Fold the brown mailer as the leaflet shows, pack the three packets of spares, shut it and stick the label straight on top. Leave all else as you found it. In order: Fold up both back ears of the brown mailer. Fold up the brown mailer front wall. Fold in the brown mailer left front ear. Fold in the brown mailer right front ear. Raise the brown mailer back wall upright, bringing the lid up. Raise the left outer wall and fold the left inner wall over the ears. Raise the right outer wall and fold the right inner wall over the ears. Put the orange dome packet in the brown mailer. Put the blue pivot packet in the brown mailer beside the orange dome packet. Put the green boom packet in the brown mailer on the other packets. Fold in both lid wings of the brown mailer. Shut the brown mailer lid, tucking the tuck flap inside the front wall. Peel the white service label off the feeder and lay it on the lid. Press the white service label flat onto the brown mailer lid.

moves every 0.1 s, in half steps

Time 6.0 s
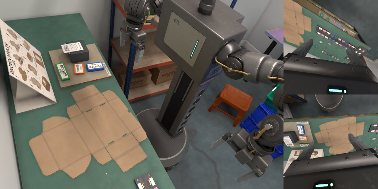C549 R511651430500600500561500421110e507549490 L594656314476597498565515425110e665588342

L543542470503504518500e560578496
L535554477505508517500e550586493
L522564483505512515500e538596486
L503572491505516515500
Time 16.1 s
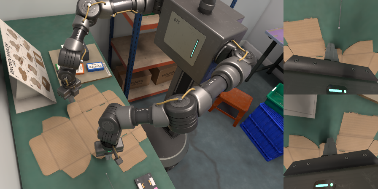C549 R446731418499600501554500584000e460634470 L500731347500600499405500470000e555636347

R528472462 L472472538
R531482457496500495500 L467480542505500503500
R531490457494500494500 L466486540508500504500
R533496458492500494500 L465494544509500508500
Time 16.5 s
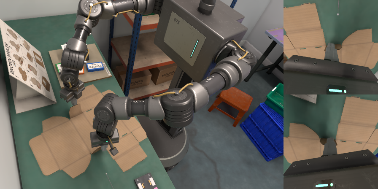C549 R452727409502600498554500584000e463632465 L494727355499600502405500470000e551634351

R533502458489500493500 L467502544509500508500
R531512459489500493500 L471512540511500507500
R529520460489500493500 L470520539511500507500
R529530464491500492500 L471530536509500508500
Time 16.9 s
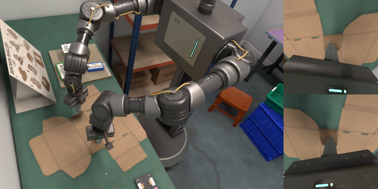C549 R459729401506599491554504584000e465636462 L487729364494599509405497470000e549637354

R524536470491500492500 L476536530509500508500
R518540478492500496500 L482540524508500506500
R515542481495500497500 L485542519
R510538486 L491538513
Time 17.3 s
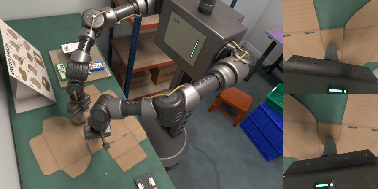C549 R463736396510599487555506584000e468643460 L483736369490599514405495470000e547644357

R504532492 L494532508
R501518497 L499518503
R499502498500500500510 L502500499
R500504500500500500505
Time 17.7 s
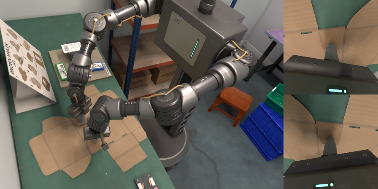C549 R464740395510599487554506584000e469645458 L482740370490599513405494470000e546646359

hold
R500500500
hold
hold
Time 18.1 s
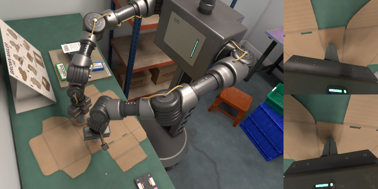C549 R464740394510599486555506584000e469645459 L482740370490599514405494470000e546646359

L500500500
hold
R499490503 L502488499
R497470503 L503468497
R497448503 L503448497
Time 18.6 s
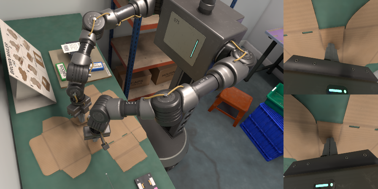C549 R463737395510599486555506584000e468643459 L483737370490599514405494470000e547644358

R500432500 L500432500
R511440503499504496540 L515440521500496500540
R530466510498510492540 L542462548497490497540
R543488516495516491540 L563490569494484495540
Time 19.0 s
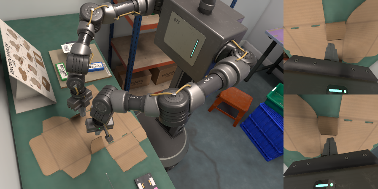C549 R466726396512598485557505582005e465637463 L487726374490599512406494466003e550637353

R546496515495518489540 L569508575492480496540e514506483
R543504510495518489531 L572518576492480494540
R540514502495518489500 L572520576492480494540
R538524495495518489500 L572522576492480494534e486506517
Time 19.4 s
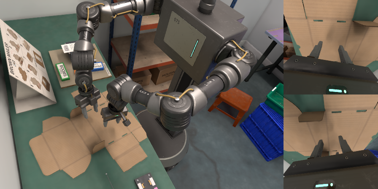C549 R475727398516596479568504573050e461640470 L501728390492600505412495453061e552640351

R537530491495518489500 L569524573492482496500e475496529
R536532489495518489500 L569522573494482494500e466486540
R535532491495518489500 L572522576494480494500e463498549
R527526494495514491500 L556516558494484495500e469498543
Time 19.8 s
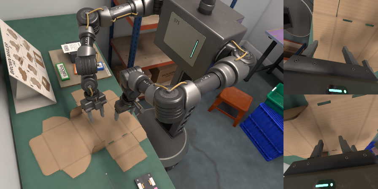C549 R483734395521594473577501563050e461649472 L516733405495600498419495442080e545639358

R513512496 L528508531e482494524
R503502497499502498500 Le494496508
R499500498 L499500498
hold
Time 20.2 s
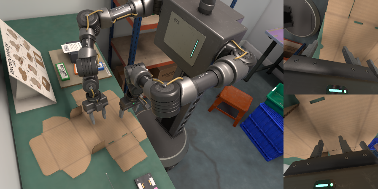C549 R484735395522593472580500561050e461651472 L520734409496600497421495439080e543638361

R501510502 L500512500
R500524500 L500526500
R500532500 L500534500499498498500
R499526498 L499528498
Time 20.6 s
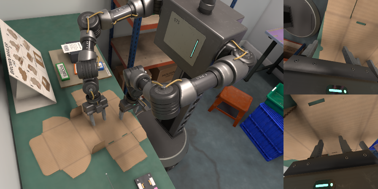C549 R485739395522593472579499561050e462653472 L520739409496600497421495439080e543642362

R499518498 L500522500500500500500
R500516500 L500514500
R503522501 L494510495
R503532503 L481504487
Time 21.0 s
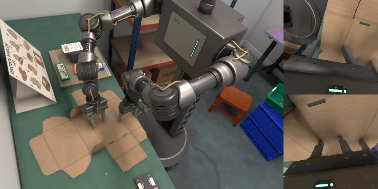C549 R484741395522593471579500561050e463655471 L519742409496600497421495439081e543644362

R506538505 L475502480
R508540506 L480502483
R509540508 L483500486
L485494486
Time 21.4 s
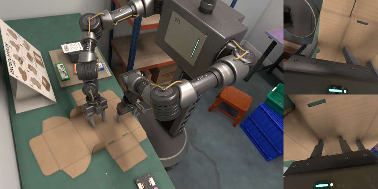C549 R484741395522593470579500561050e463655472 L518742408498600498421497439084e544645362

L485488486
L483482486497498503506
L483476484
L480472481
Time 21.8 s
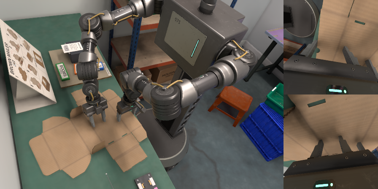C549 R484741394522593470580501561050e462655472 L517739408498600498421497439083e544642361

L475466479
L467462475
R508536506 L461464468
R506534505 L455470464e501466496
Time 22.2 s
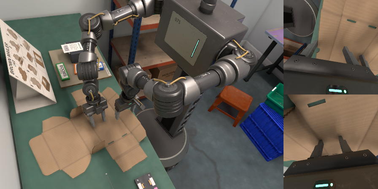C549 R484741394522593470580501561050e462655472 L514731405499600499420498439084e544636360

R503532503e506508492 L450478461e501470497
L447486458496498508500e501476496
L445498456
L447510456
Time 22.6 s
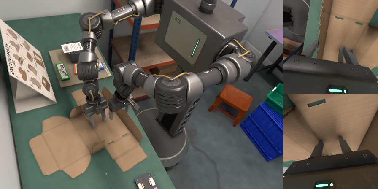C549 R484741394522593471580500561050e463654471 L507725399499600499420499440081e544630360

L449520457
L455530462
L461536468
R503532503 L469540474
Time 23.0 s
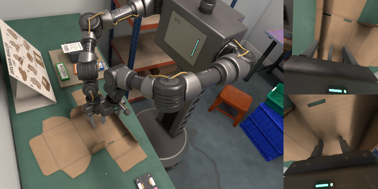C549 R484741394522593471580500561050e462654471 L498726392498600498421497439079e543631361

L480536483
L491528492
hold
hold
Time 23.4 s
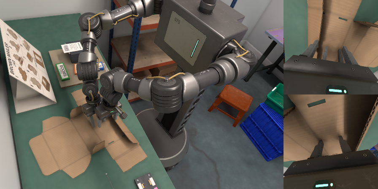C549 R484741394522593471580500561050e462654471 L494729390496600497421496439077e542633362

hold
L542494514495502506460
L581476525494502508463
L611478520e537476451
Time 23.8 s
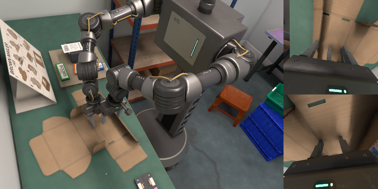C549 R485741394523593470579500561050e463654471 L501724394492600496421491439078e545630358

L621492498
L615494487501502496500
L612496491505500490500
L611498493507500487500
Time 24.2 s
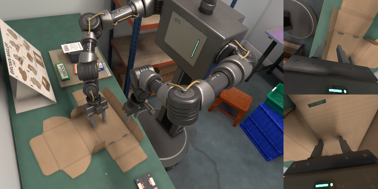C549 R485741394522593471580500560050e462654471 L526722394494600497421493439040e554628348

L610506491507500487525
L594536486506500492500
L568564483505500494526e535552470
L526556475e526542482
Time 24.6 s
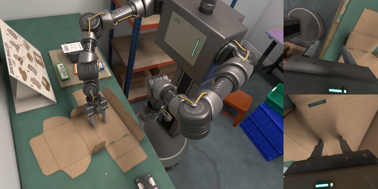C549 R485741394522593470580500560050e462654471 L545728393499600501421500439076e563634340

L488534460499500496509e521520485
L464522450e517506488
L454516447
L438510456
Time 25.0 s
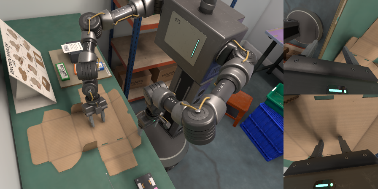C549 R484741395522593471580500560049e462654471 L542732385500600500421500439085e567636337

L425508475
L425500502500500500500
L432500523500500500485
L440502535
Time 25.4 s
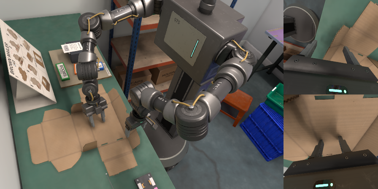C549 R484741395522593471580500560049e462654471 L528732384501600500421501439083e561636341

L446502542500500500465
L456500541e457498543
L468502537500500500465e467494535
L479502525e480498523
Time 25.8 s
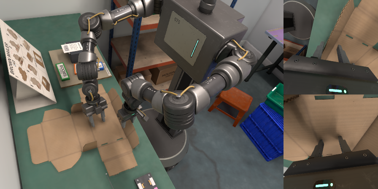C549 R484741395522593471580500560049e462654471 L519732393501600500421501439035e552636350

L485504513
L490504503
hold
hold
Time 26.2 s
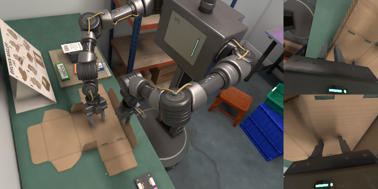C549 R484741395522593471580500560049e463654471 L517732395501600500421501439022e550636352

L497502497500500500488
hold
hold
hold
hold
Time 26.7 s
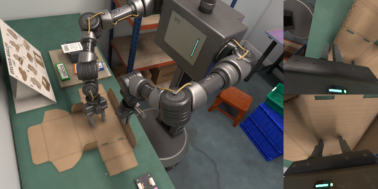C549 R484741395522593471580500561049e463654471 L517732395500600500421500439013e550636352

hold
L501504497502500499506
hold
hold
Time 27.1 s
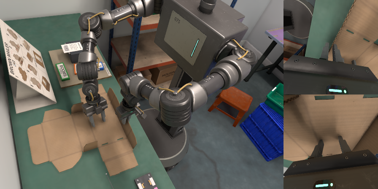C549 R484741395522593471580500561049e463654471 L517732395499600500420499440019e550636352

hold
hold
hold
L495492497501500497521
L492472496
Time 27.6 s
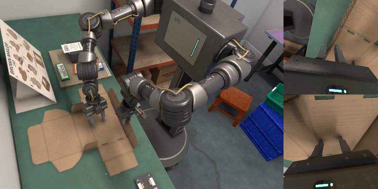C549 R484741395522593471580500561049e463654471 L517731395500600500420500439033e550636352

L488450495
L484436495e499434503
R502508506 L462448491505500503540e498436507
R496466516 L427478487513500509500e501472502
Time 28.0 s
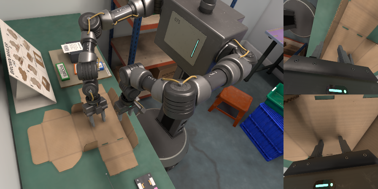C549 R484741395522593471579500561050e462654472 L513720394499600501420500439054e550625352

R492428534503500501500 L410516494519500515500
R492412557506500506500 L420546506522500518500
R502426581511500509500 L443570520522500518500
R506442594514500510500 L458586528520498519500
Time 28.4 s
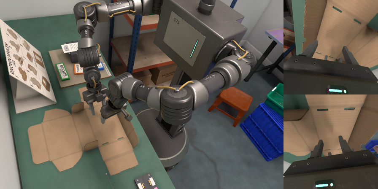C549 R483726406518595475580500561050e456644480 L497727395489598516420501440080e551634352

R510456601516500512500 L474584523517498514500
R515466604518500511500e484458536 L487562512509500508500
R529478602518500511500e491450519 L497536503e504522501
R547496599519498513500e501450496 L503524501
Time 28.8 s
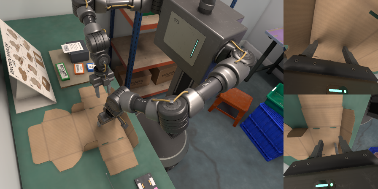C549 R487719427510599486580500560050e452634488 L493740398483596524420501439080e551645352

R561510596519498513500e509452474 L503520501
R564516593519500513500e515468460 L503528501
R553536582516500510515e518496457 L504534499
R531568561510500505500e510538470
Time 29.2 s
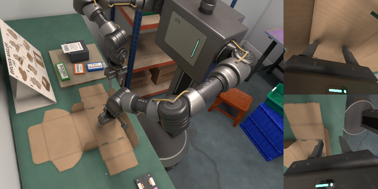C549 R500722446501600498579501561050e455628481 L493741398482595524421500439080e551646352

R513572536e505556490
R502542514
R496510501502500499500
hold
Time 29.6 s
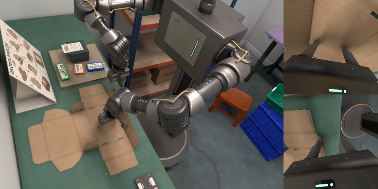C549 R502731451500600500580500561066e455636480 L493741398482595524421500439080e551646352

hold
hold
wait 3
R494504495
R492504496
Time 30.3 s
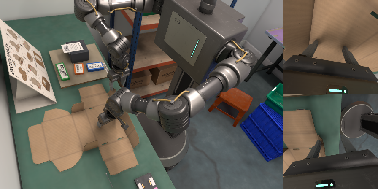C549 R502731451500600500579500561065e455636480 L493741398482595524421500439080e551646352

hold
hold
hold
R479506492500500500515
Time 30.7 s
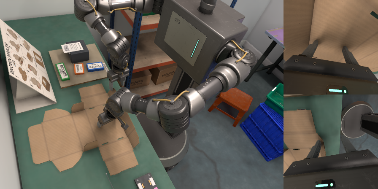C549 R501732451500600500579500561065e455636480 L493741398482595524421500439080e551646352

R460510487500500500520
R447508483
R444504480
R450502461
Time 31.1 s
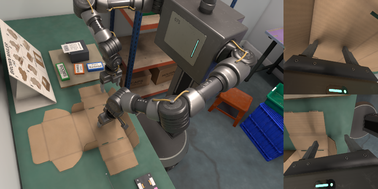C549 R491733447500600500580500561085e453636485 L493741398482595524421500439080e551646352

R463502440
R482502428
R502502426500500500484e525494440
R517502428
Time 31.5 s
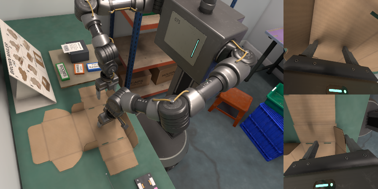C549 R489732433500600500579500561076e456635478 L493741398482595524421500439080e551646352

R526502435500502500464
R529504445
R528504456500500500466 L503534501
R520504471
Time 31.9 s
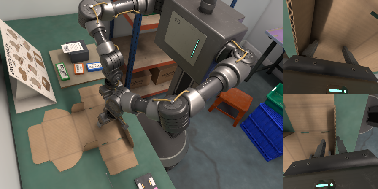C549 R496733424500600501579499561028e462636467 L493741398482595524421500439080e551646352

R508502479
R499502484496500501486
hold
R491502486
L506534505
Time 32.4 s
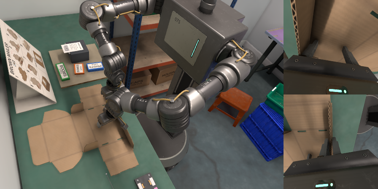C549 R497733423500600502579499561012e464636464 L493741398482596523421500439080e551646352

hold
hold
R497504497500500500500
hold
hold
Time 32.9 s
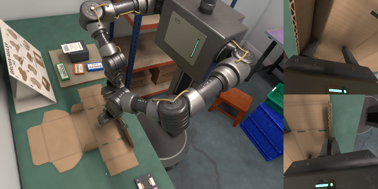C549 R497733423500600503579498561011e464636464 L493741398482596523421500439080e551646352

hold
R497502497500500500500
hold
R495502497
hold
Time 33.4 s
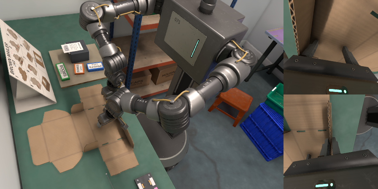C549 R498733423500600503579498561010e464636464 L493741398482595523421500439080e551646352

hold
R497502499
hold
hold
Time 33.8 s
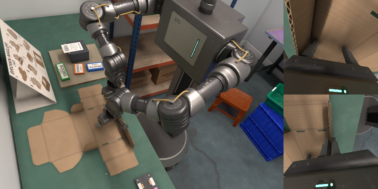C549 R498733424500600503579498561010e464636464 L493741398482595523421500439080e551646352

R495502497
R495502497502500499509
hold
hold
hold
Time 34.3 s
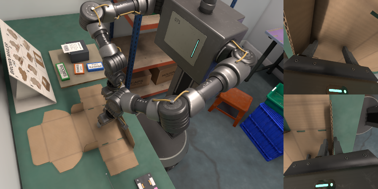C549 R498733423500600503580498561019e464636464 L493741398482595524421500439080e551646352

R496502499500500500540
R487470493495500497540
R474428485496500495540
R451422477502500493540
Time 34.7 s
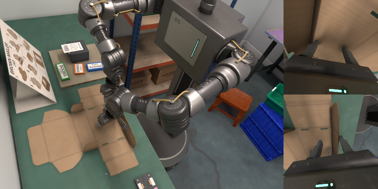C549 R496726422501600501580498561060e463631466 L493741398482595524421500439080e551646352

R430446469506500492540e500440506
R411474463506500492540e507452496
R399490458506500492500e514476483
R395498457506500492500e516498476
